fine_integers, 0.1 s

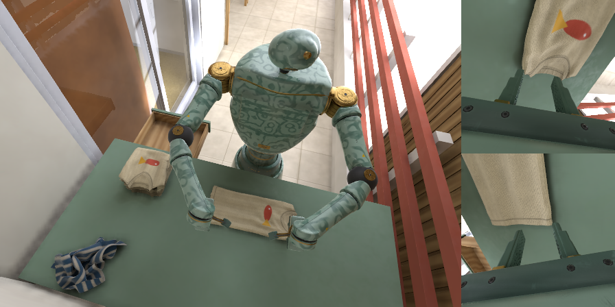R 556 -154 884, -32 -2 -95, 94 10 -33, 46. L 534 170 883, -33 -1 -94, -94 -11 33, 46. Base. Camera 886 -24 1811, -57 -10 -82, -25 97 5
55589,-15432,88358,-19368,-21469,3486,4620,53414,17030,88289,21491,-19281,-3640,4617,0,0,0

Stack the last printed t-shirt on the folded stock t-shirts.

55636,-14737,89674,-18727,-23157,2353,4619,52372,16614,89468,23133,-18627,-2535,4617,-5,-1,0
